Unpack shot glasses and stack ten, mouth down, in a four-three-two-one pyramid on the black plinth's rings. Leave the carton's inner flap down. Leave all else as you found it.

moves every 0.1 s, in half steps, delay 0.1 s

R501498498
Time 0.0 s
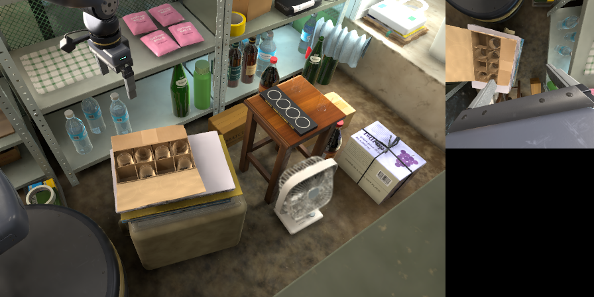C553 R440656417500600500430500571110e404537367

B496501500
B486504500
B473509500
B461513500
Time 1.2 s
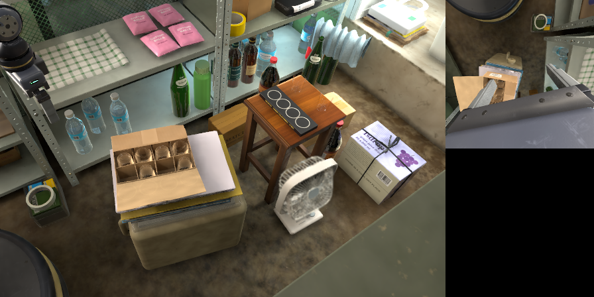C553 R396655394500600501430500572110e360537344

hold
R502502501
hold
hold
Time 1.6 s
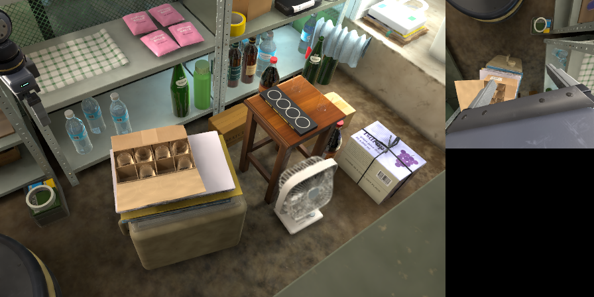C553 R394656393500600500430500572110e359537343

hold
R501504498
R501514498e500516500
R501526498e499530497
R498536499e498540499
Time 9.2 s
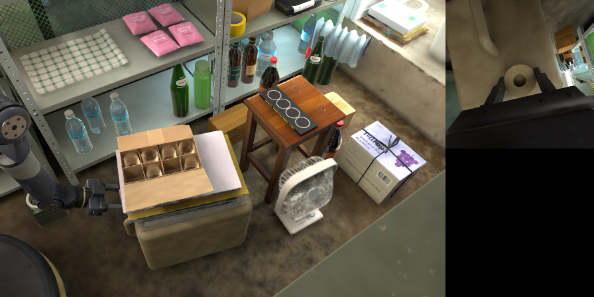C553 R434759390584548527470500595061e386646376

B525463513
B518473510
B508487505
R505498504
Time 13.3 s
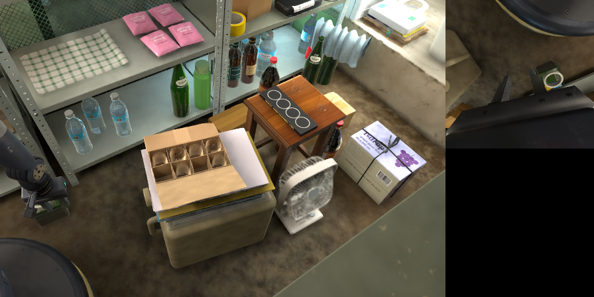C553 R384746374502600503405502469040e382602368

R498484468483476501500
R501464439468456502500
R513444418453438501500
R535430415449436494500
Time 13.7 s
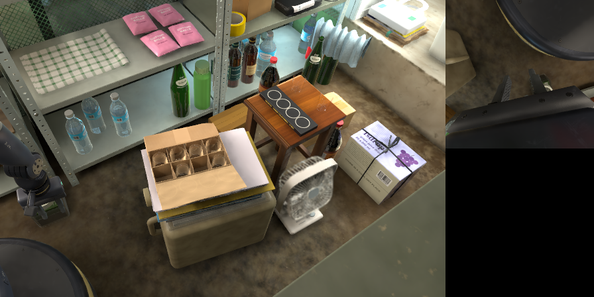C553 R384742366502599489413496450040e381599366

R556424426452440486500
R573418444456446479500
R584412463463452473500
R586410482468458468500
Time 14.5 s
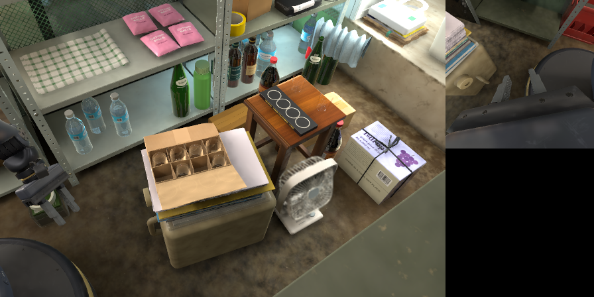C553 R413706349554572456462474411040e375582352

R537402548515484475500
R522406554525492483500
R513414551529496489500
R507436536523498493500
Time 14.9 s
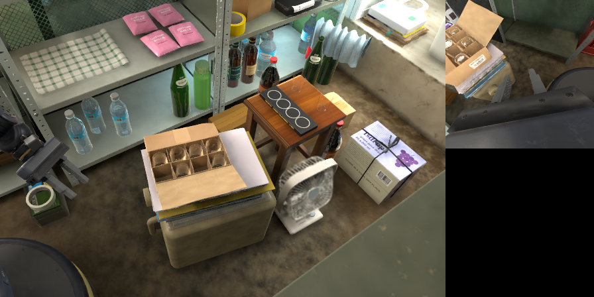C553 R421686359570564469469488406040e370573339

R504458520514500496500
R502482507505500497500
hold
hold
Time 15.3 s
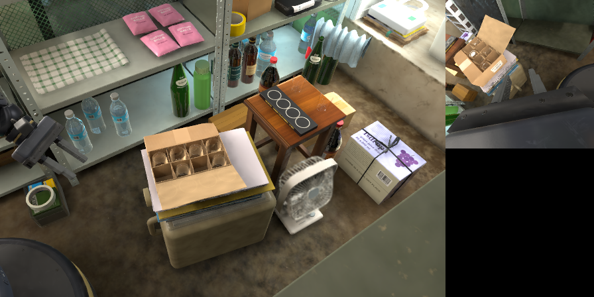C553 R422676365573564477470500405040e367568331

hold
hold
R501502498
hold
hold
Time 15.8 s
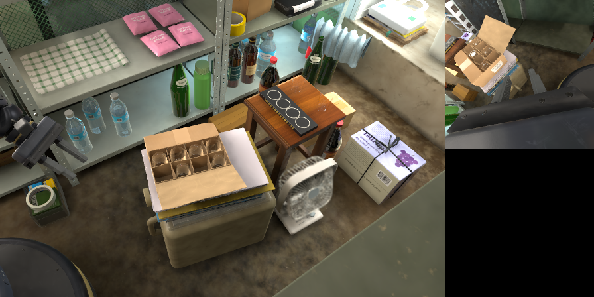C553 R422676365573564477470500405040e368568331

hold
B502500499
B509498497
B521494492
B534490488
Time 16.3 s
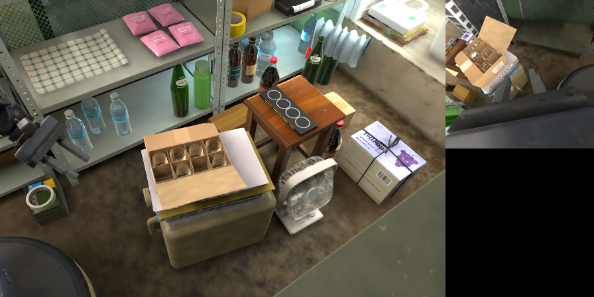C553 R425676366573564476469500405040e369568332

B546487484
B554485481
R502500501 B558484479
B558484479
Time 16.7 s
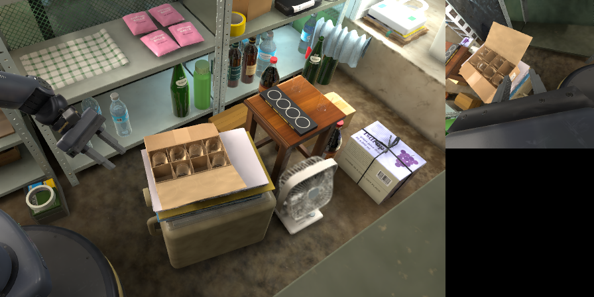C553 R447676373572564473464500407040e388568341

B556484479
B552485481
B542488485
B532491488
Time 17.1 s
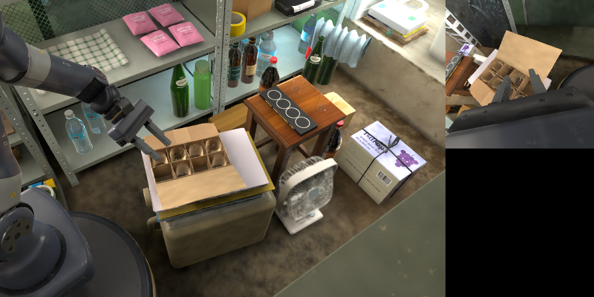C553 R473676380570564468459500409040e412568352

B518495493
hold
hold
hold
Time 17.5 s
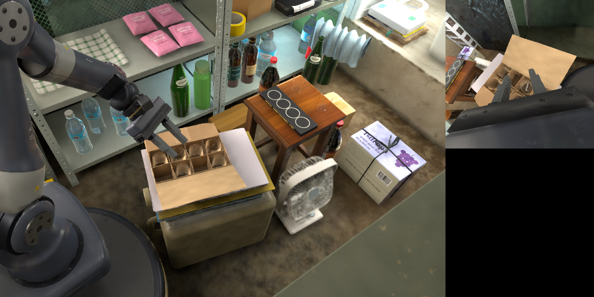C553 R481676382569564467457500410040e422568355

hold
hold
R500506500
R502516501
R502538501
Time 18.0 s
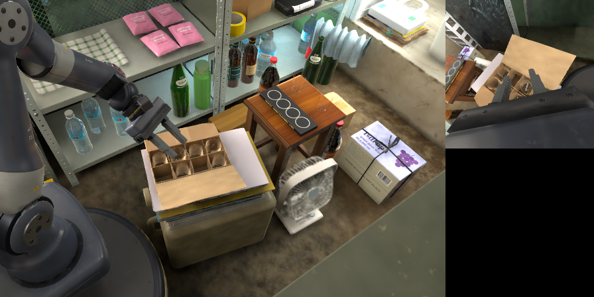C553 R480677382569564467457500410040e422569357

R502558501
R501556503
R502538501
R500520500
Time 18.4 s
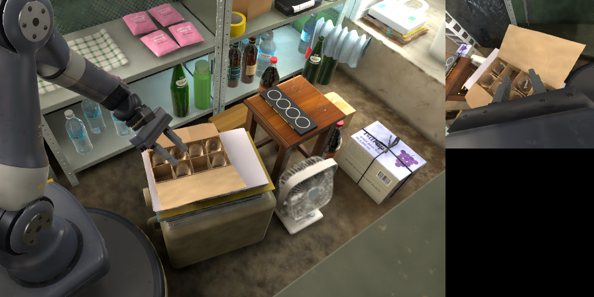C553 R481687382569564467457500410040e425573365

hold
hold
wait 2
R501502498
R503506497
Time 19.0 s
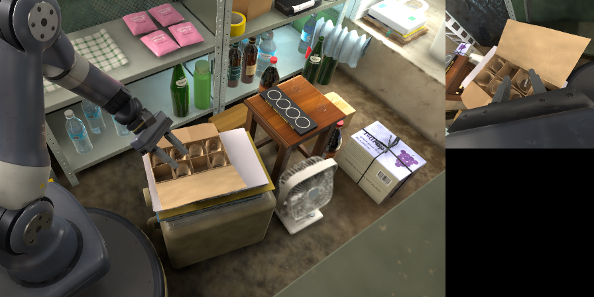C553 R481690382569564467457500410040e426575367

R504510495
R503510497
R503510497
R503510497
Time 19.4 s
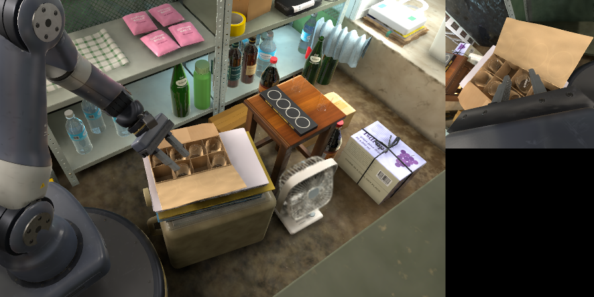C553 R481692382569564467457500410040e427576368

R503510497
R503508497
R503508497
R503510499
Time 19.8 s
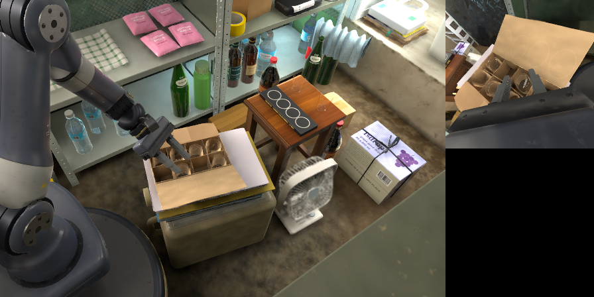C553 R482694381569564467457500410040e429577370

R501512498
R501510498
R500510500
R500510500
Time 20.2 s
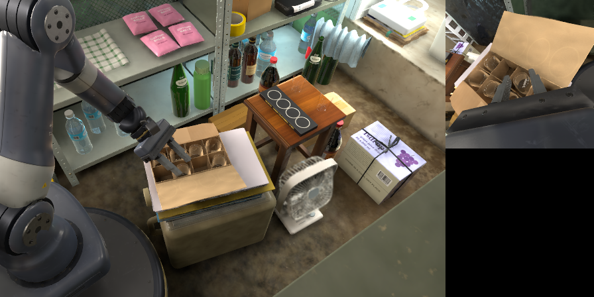C553 R482696381569564467457500410040e430579372

R500508500
R501506498
R501506498
R500498500
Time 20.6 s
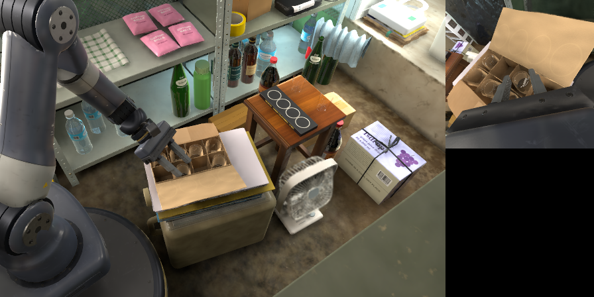C553 R482698381569564467457500410040e430580374

hold
hold
hold
hold
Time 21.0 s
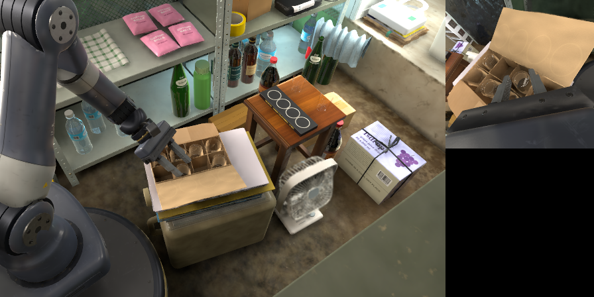C553 R482698381569564467457500410040e430580373

hold
R501500498500500500497
hold
R501502498
R500504500500500500497
R500504500500500500495
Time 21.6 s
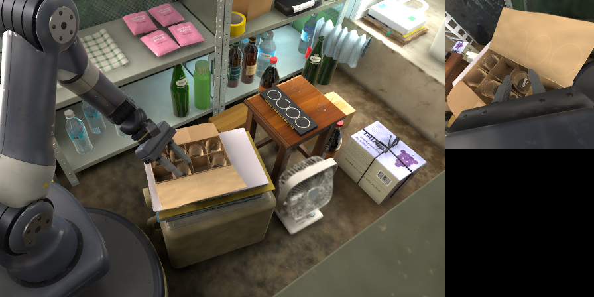C553 R482698381569564467457500410038e430580373

hold
R500502500
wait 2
R501480498
R499458497
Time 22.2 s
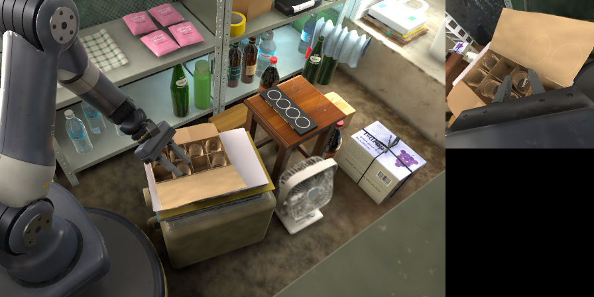C553 R482698381569564467457500410037e430580374

R499436497
R501424498
R501420498
R505424504
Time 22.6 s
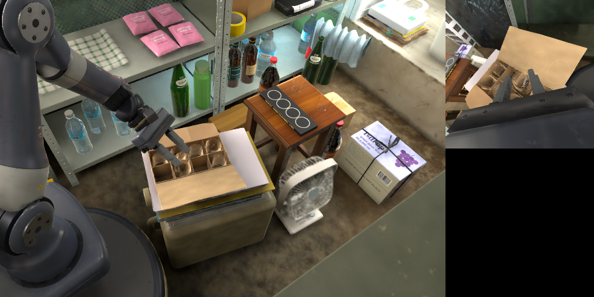C553 R482683381569564467457500410037e426572363

R526436530500494500500
R548456558500488500500
R568472582500480500500
R578484596500476500500
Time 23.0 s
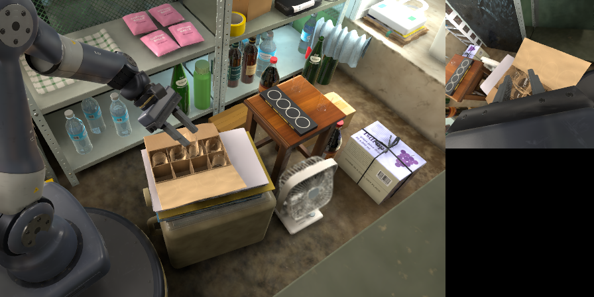C553 R489671390571565471463500407037e424568355

R581494599501472498500
R579500598501470498500
R579504598501466498500
R582506601502464501500
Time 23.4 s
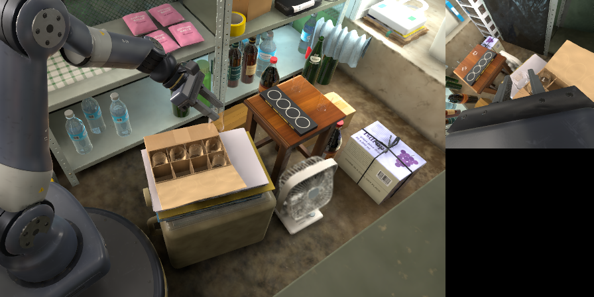C553 R509671414576564489486499401037e433576365

R580508601502464501500
R580512603502464501500
R578516602501464498500
R577518597501464498500
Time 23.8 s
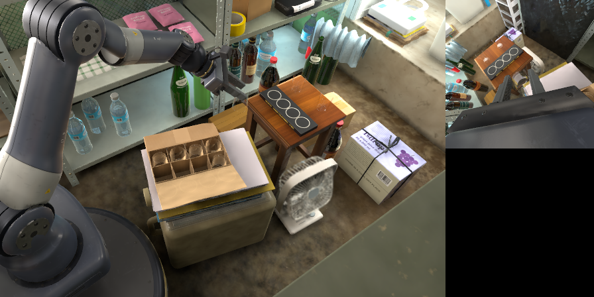C553 R525673433576565506509500400037e441583371

R578522600502464501500
R576526599502468501500
R576530599502470501500
R575536597502472501500
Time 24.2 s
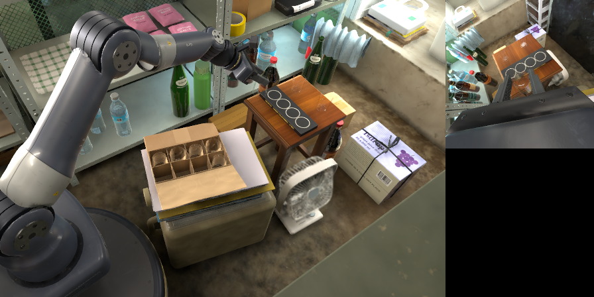C553 R544679458571565527535500406037e455602382

R566544585502476501500
R556552573503480499500
R533552547503488499500
R511542516503494499500
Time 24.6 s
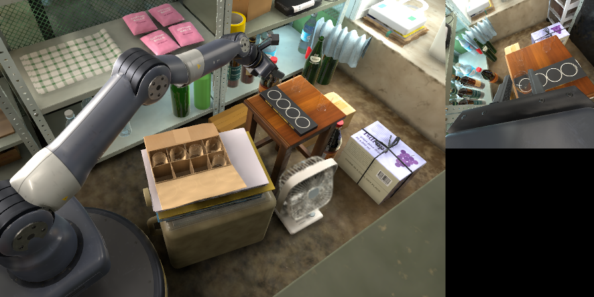C553 R555688472567565536547500412037e463622388

R501522503
R501508498500500500500
R498500499
hold
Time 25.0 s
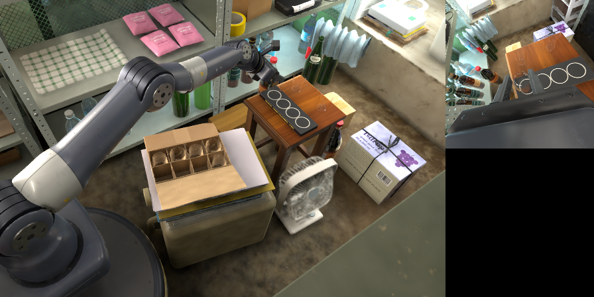C553 R556692473567564537548500412037e465628389

hold
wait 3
R499496497
hold
hold
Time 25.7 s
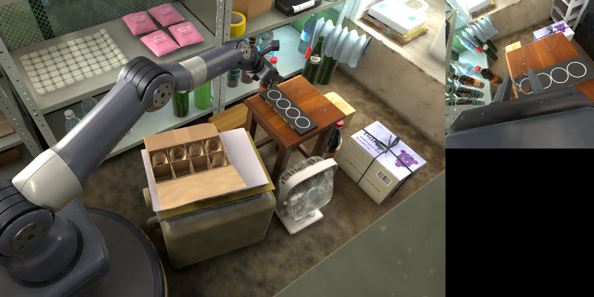C553 R555692473567564537548500412037e464628389

hold
R503498499
R505502497
R508504496
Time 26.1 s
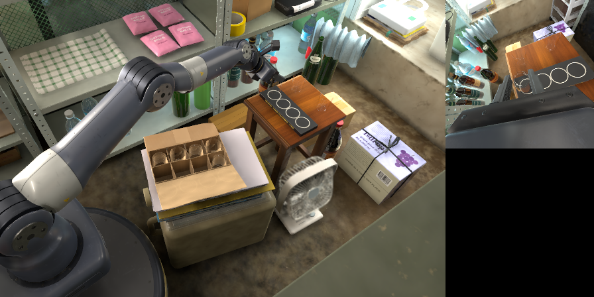C553 R556693473567564537548500412037e464628389

R507506498500498500500
R503506499
R500508500
R498508499
